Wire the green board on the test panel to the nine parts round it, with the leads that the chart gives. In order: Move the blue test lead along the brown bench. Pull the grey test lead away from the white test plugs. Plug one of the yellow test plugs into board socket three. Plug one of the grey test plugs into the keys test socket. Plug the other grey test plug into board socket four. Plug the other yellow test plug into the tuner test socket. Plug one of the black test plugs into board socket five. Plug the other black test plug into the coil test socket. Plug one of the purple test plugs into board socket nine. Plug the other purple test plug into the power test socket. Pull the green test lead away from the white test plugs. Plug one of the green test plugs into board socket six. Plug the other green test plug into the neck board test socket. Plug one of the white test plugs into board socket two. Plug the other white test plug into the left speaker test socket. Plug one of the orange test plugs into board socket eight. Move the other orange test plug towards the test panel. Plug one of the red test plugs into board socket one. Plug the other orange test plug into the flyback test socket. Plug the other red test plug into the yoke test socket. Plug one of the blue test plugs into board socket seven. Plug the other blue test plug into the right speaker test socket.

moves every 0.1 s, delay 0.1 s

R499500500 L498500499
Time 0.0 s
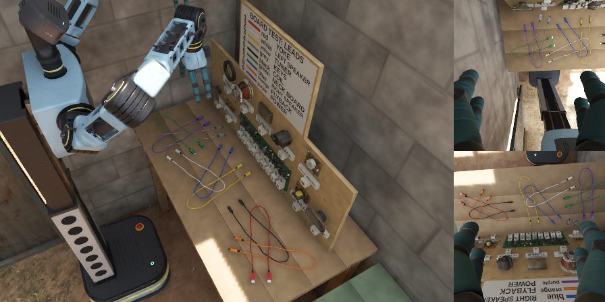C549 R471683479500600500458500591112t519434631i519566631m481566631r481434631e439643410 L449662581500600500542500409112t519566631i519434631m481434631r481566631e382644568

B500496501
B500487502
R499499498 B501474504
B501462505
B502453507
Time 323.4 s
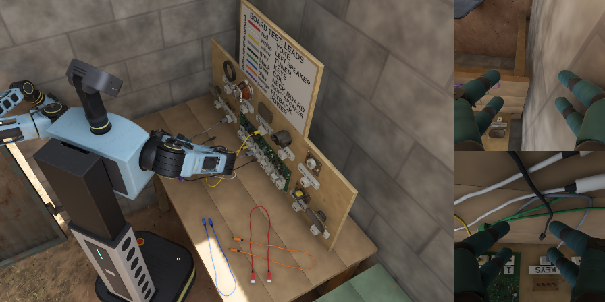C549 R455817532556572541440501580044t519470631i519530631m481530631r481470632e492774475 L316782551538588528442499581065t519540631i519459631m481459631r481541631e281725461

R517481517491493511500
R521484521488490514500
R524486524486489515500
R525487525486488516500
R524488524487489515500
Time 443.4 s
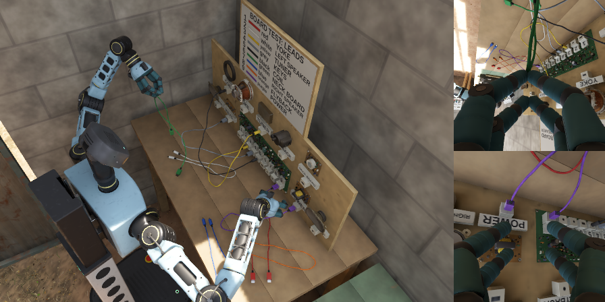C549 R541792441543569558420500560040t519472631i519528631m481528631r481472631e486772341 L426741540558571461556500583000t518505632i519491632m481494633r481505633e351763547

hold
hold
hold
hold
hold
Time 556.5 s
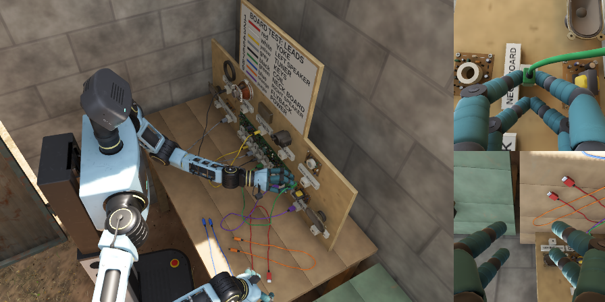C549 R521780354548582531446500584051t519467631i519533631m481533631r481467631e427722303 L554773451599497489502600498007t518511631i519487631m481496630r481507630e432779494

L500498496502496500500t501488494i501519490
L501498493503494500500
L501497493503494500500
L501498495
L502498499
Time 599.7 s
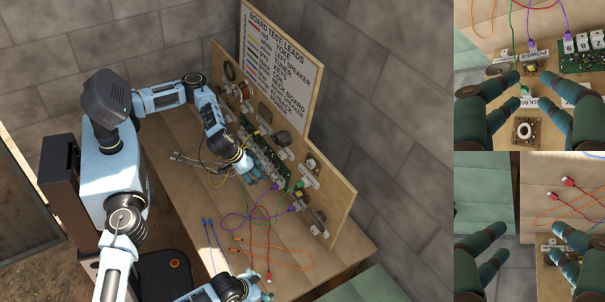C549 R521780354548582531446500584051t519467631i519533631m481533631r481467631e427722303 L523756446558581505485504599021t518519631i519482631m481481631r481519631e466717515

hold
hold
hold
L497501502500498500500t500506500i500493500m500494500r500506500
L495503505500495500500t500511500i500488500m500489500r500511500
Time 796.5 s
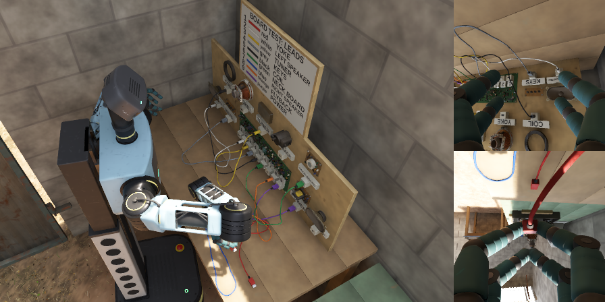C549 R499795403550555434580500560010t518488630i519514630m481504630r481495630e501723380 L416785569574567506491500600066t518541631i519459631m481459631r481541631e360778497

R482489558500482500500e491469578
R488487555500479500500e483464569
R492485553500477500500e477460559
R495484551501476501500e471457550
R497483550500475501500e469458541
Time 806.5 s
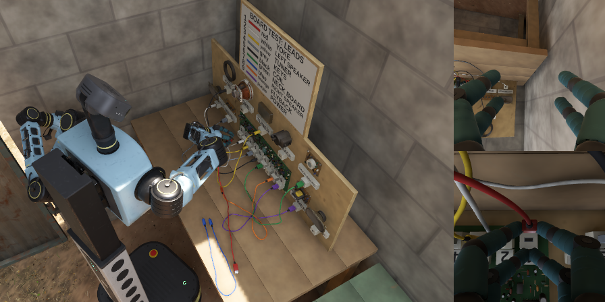C549 R499814547573556539453500588012t519487631i519514630m481505630r481494630e484747463 L335785537557567548435500576066t518541631i519459631m481459631r481541631e330778445

hold
R503496500500501500500
R507493501
R509491502500502500500
R510490503
R509492503
R508494503500501500500
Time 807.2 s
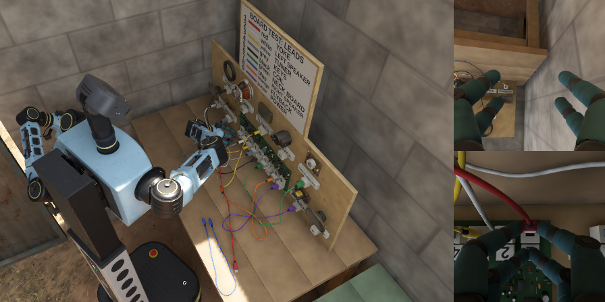C549 R502812548574556537455501589012t519487631i519514630m481505630r481494630e484746463 L335785537557567548435500576066t518541631i519459631m481459631r481541631e330778445

R507496502
R507497502
R508499503
R509499503
R510500504
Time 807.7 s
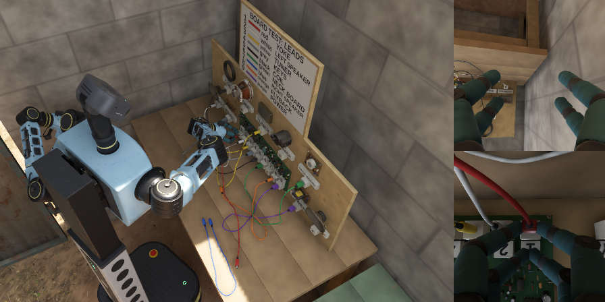C549 R505811549574556537455501589012t519487631i519514630m481505630r481494630e484746463 L335785537557567548435500576066t518541631i519459631m481459631r481541631e330778445

R510499504
R512499504t500514494i501479490m500481489r500519489
R513500504t500517492i501475487m500477485r500523486
R512501504t499520490i501472484m500473482r500526483
R510501503t499522489i501468481m500470479r500529480
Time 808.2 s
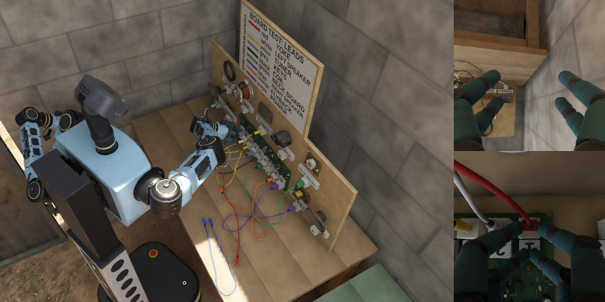C549 R507811551574557537455501589011t519487630i519514630m481505630r481495630e483746463 L334785536557567548435500576066t518541631i519459631m481459631r481541631e330778445

R507501501t499524488i501465477m500467475r500532476
R503501499t500526486i501461473m500465471r500535472
R499501497i501462473
R497500496i501462473
Ri501462473
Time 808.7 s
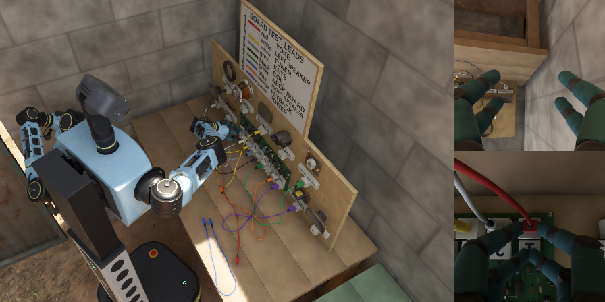C549 R507811551574557537455501589010t519488630i519514630m481504630r481495630e483746463 L335785537557567548435500576066t518541631i519459631m481459631r481541631e330778445

Rt499523487i501464476m500468474r500532475
Rt499519491i501469482m500473481r500527481
R498499497t500522489i501466479m500470477r500531478
Rt500524487i501463475m500467474r500534474
Rt501526485i501461473m500465471r500535472
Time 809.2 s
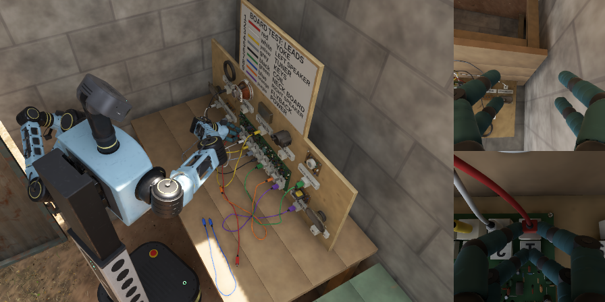C549 R507811550574556537455501589011t518488630i519514630m481504630r481495630e483746463 L335785537557567548435500576066t518541631i519459631m481459631r481541631e330778445

Rt500520490i501469482m500472480r500528481
R499499498t500507498i500489496m500490495r500510495
R500499498t500499500i500501500m500501500r500499500
Rt500497500i500503500m500503500r500497500
R501499499501500500500t500495500i500505500m500505500r500495500
Rt500491500i500508500m500513500r500488500
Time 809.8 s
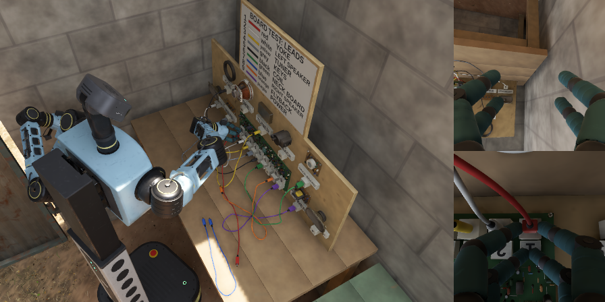C549 R507811550574556537455501589015t518485630i519517631m481507630r481492630e483746463 L335785537557567548435500576066t518541631i519459631m481459631r481541631e330778445

Rt500494501
R499501498t500498501i500501501m500510501r500491501
R496502497501499500500i500499500r500495501e500497501
R495503496501498499500i500498500
R494502496m500502500
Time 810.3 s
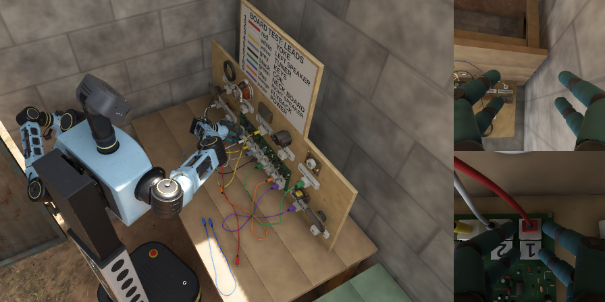C549 R507811550574556537455500589027t518479631i519522631m481519631r481481631e483746463 L335785537557567548435500576066t518541631i519459631m481459631r481541631e330778445

hold
hold
R499500498
hold
hold
hold
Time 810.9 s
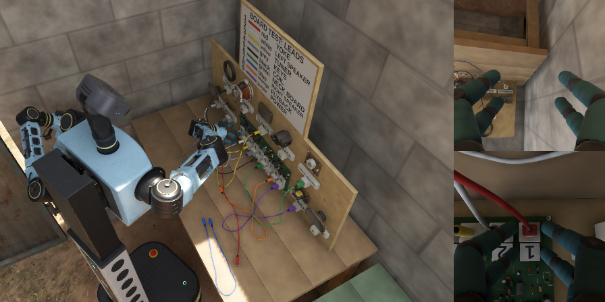C549 R505812549574555539454500589026t518479631i519521631m481521631r481480631e484746463 L335785537557567548435500576066t518541631i519459631m481459631r481541631e330778445

R501498499500499500500t500506500i500495500m500496500r500505500
R502497500
Rt500506500i500495500m500496500r500505500
R501498500501499500500t500506500i500495500m500496500r500505500
Rt500501499i500495500m500496500r500505500
Ri500501500m500496500r500505500
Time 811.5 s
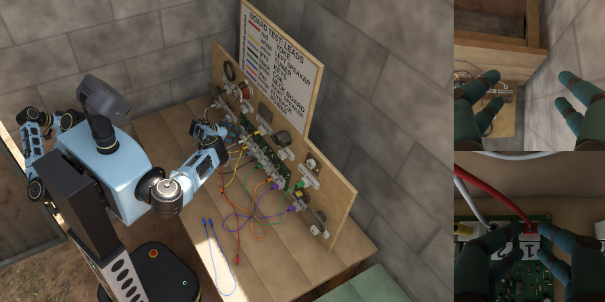C549 R506811550574555540453500588014t518486632i519517631m481516631r481486631e484745463 L335785537557567548435500576066t518541631i519459631m481459631r481541631e330778445

R500499499500499500500i500500499m500496500r500505500
Rm500496501r500505500
Rm500496500r500505500
R500499498500500500500t501500500m500495500r500505500
R500499498500501500500i500501500m500494500
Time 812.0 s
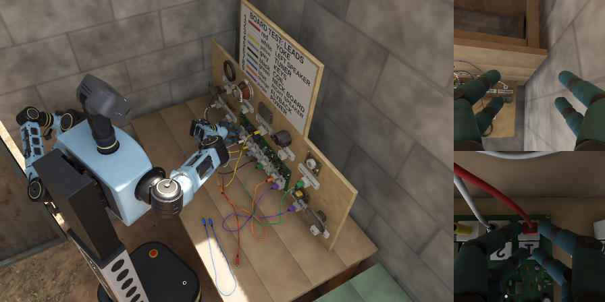C549 R506811550573554541452500588016t518485631i519517631m481511631r481493631e485745463 L335785537557567548435500576066t518541631i519459631m481459631r481541631e330778445

hold
R500500499500502500500t500504499i500493498m500493497r500507497
R501500500t500515494i500476490m500478487r500524486
R504500501t500525487i500463478m500466474r500536473
R506500502t500527484i500462474m500463470r500538468
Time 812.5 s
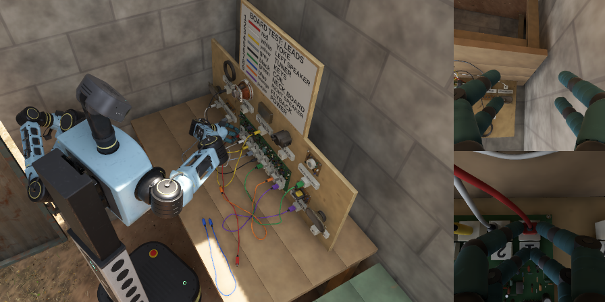C549 R506811550574555539453500588012t519487631i519515630m481506631r481495631e484746463 L335785537557567548435500576066t518541631i519459631m481459631r481541631e330778445

R508500503i500462474r500538468
R510499503
R511499504t499525486
R512499504
hold
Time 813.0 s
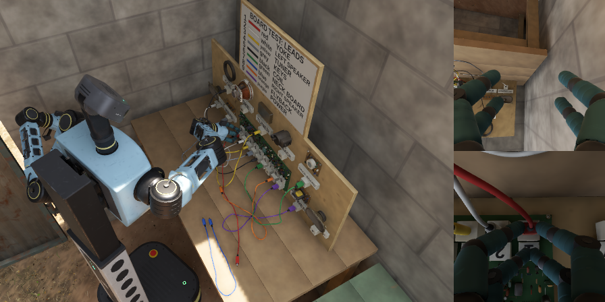C549 R506812550574555539453500588010t519488629i519514630m481506630r481496631e483746463 L335785536557567548435500576066t518541631i519459631m481459631r481541631e330778445

hold
R508500502
R505500500
R502500499
R500500498
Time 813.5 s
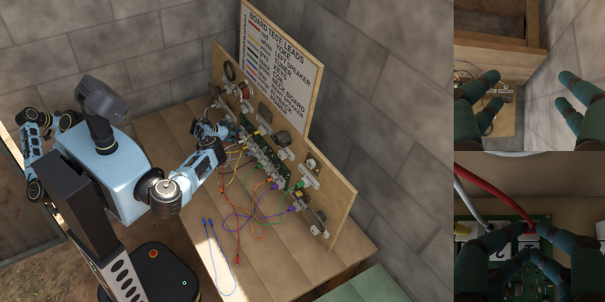C549 R506811550573556539453500588010t519488629i519514630m481506630r481496631e483746463 L335785536557567548435500576066t518541631i519459631m481459631r481541631e330778445

hold
hold
hold
hold
Rt500514494i500478490m500479488r500522487 L504499502500501501500
R501499499t501500500i500499500m500501500r500501500 L509498505499502502500
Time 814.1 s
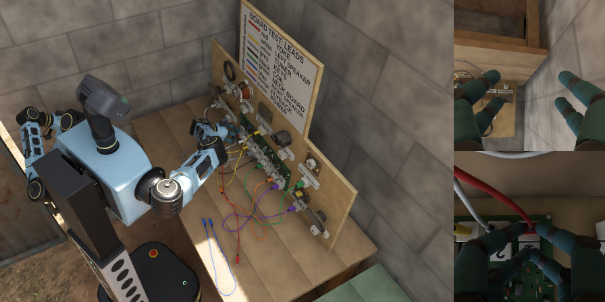C549 R506812550574555539454500589010t519488629i519514630m481506630r481496631e484746463 L335785537557567548435500576066t518541631i519459631m481459631r481541631e330778445

Rt500498500i500502500m500502500r500498500 L515497514497505504500
R500499498t500496500i500504500m500504500r500496500 L521497523496507505500
R497498497t499489500i500510499m500514499r500484499 L531496532495511507500
R493495495t500479501i500519500m500521500r500477500 L541495538494513509500
R485491490t500486501i500513500r500479500 L551494538494514511500
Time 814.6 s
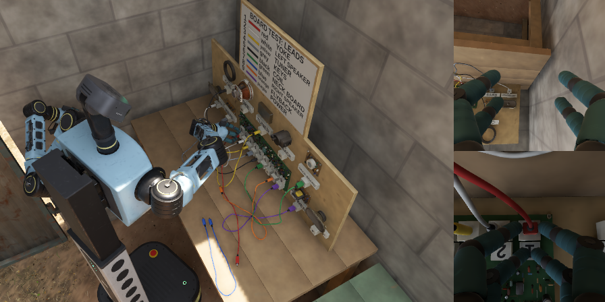C549 R506811550574555539454500589021t519483630i519519631m481511631r481491631e484746463 L341784543557572541441500581066t518541631i519459631m481459631r481541631e323777453

R479487485500499500500t500494501i500506501 L558494535494514511500
R474482477499497502500t500501500e517479494 L562494530494514512500
R473478470499494503500 L562494526495514512500
R474474461497489505500i500499500 L555494524496513511500
R477472454496485506500 L546495522497511510500
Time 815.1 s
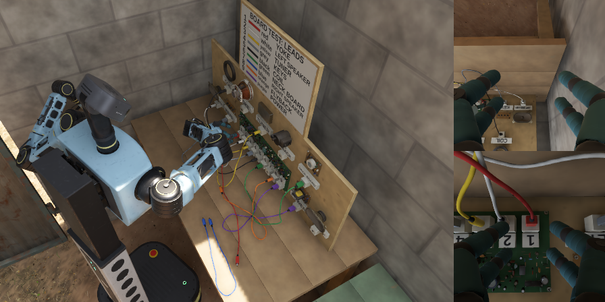C549 R498806544572556541451499587045t519470631i519531631m481529631r481470631e489740461 L363783557551583523458501591066t518541631i519459631m481459631r481541631e309772481

R481470449494482508500 L534495517498509507500
R483470446493480508500e542462456 L524496512499506505500
R484470444492479509500 L514497506
R484470443491478508500
R484470443490478508500
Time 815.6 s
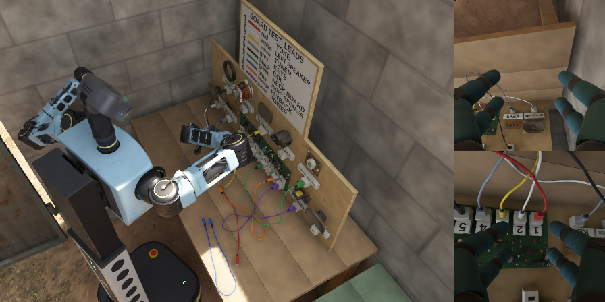C549 R490796526555565552432499573044t519470631i519530631m481530631r481470631e506726446 L376782563545588514469500595066t518541631i519459631m481459631r481541631e306764501

R485471444490477507500
R487477446489477507500
R491485449489477506500
R497497453489477506500
R503507457489477505500e509496442
